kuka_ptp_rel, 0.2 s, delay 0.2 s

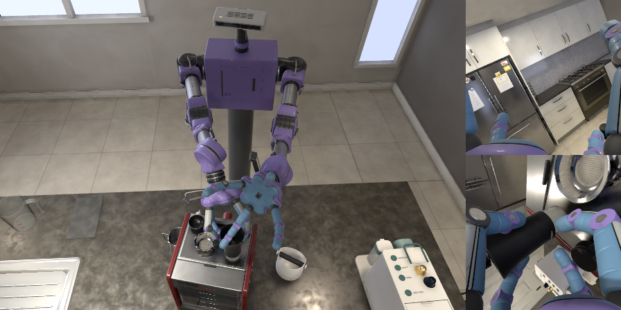R joints 84 -15 36 29 -85 -107, 937 8 1302, 69 28 -66, -66 63 -42, 67, tips 0 -48 178, 38 0 176, 0 38 176, -51 3 178. L joints 80 -9 37 -121 19 -137, 1003 43 1526, 86 -39 33, -48 -83 28, 195, tips 0 110 179, 146 0 157, 0 -110 179, -145 0 159. Camera 1465 50 2289, -66 -4 -75, -6 100 0

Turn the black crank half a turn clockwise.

R: GRIP(51.8)
L: PTP_REL {A1 -0.43, A2 -0.11, A3 1.54, A4 -3.42, A5 2.26, A6 2.75}
